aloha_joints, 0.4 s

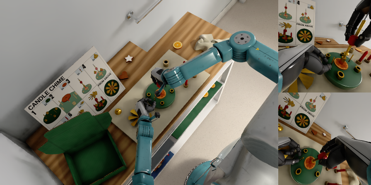R joints 83 16 -94 87 42 -81 90, 555 -53 989, 1 -1 -100, 97 -22 1, 18, tips 12 28 124, 25 60 125, 6 62 125. L joints 42 26 -65 77 28 -16 85, 552 13 890, 10 -80 -59, -99 -10 -2, 3, tips 20 -34 123, 18 -59 123, 6 -44 73. Torso joints 383. Base. Camera 117 328 2027, 40 -24 -88, -69 -72 -12
[0.736, 0.446, -1.140, 1.352, 0.481, -0.283, 1.491, 0.03, 0.020, -0.034, 0.123, 0.018, -0.059, 0.123, 0.006, -0.044, 0.073, 1.446, 0.281, -1.632, 1.516, 0.726, -1.418, 1.571, 0.19, 0.012, 0.028, 0.124, 0.025, 0.060, 0.125, 0.006, 0.062, 0.125, 0.383, 0.000, 0.000, 0.000]

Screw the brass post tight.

[0.730, 0.430, -1.156, 1.314, 0.480, -0.288, 1.485, 0.14, 0.015, -0.027, 0.124, 0.015, -0.066, 0.125, 0.006, -0.044, 0.073, 1.447, 0.273, -1.629, 1.503, 0.731, -1.421, 1.571, 0.26, 0.012, 0.024, 0.124, 0.025, 0.064, 0.125, 0.006, 0.065, 0.126, 0.382, 0.000, 0.000, 0.000]
